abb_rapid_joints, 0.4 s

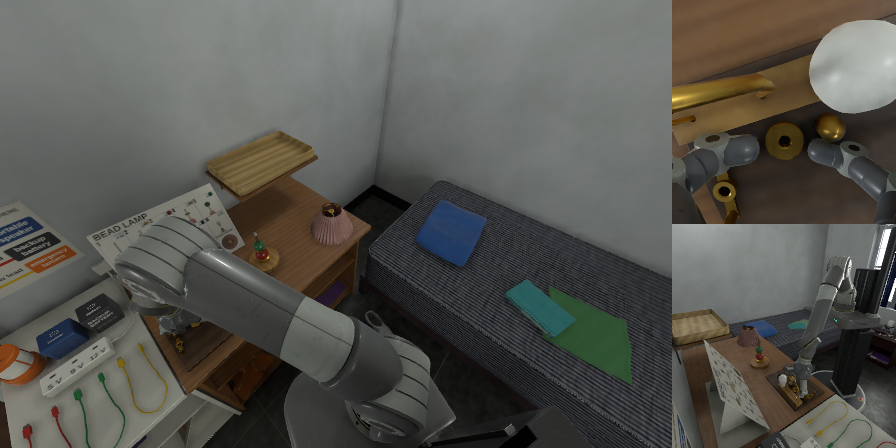R joints -46 55 -3 91 -18 32 134, 536 415 781, 17 0 -98, 2 -100 0, 42, tips 0 -34 158, 30 124 157, 0 31 160, -30 125 157. Torso joints 780. Base. Camera 12 123 1650, 62 -29 -73, -43 -90 0
MoveAbsJ [-45.9,55.1,-2.5,90.5,-18.4,31.8,134.1], vmax, fine, tool0;
g_MoveTo 41.7;
Set_thumb [0.0,-33.7,157.6];
Set_index [30.3,124.4,156.8];
Set_middle [0.0,31.3,160.1];
Set_ring [-30.3,124.9,156.8];
Set_torso [780.3];
Set_base [0.0,0.0,0.0];

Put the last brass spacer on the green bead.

MoveAbsJ [-45.9,55.2,-2.6,90.4,-18.4,32.0,134.1], vmax, fine, tool0;
g_MoveTo 15.4;
Set_thumb [0.0,-20.3,157.6];
Set_index [30.3,124.2,156.8];
Set_middle [0.0,17.8,160.2];
Set_ring [-30.3,124.8,156.9];
Set_base [0.1,0.0,0.0];
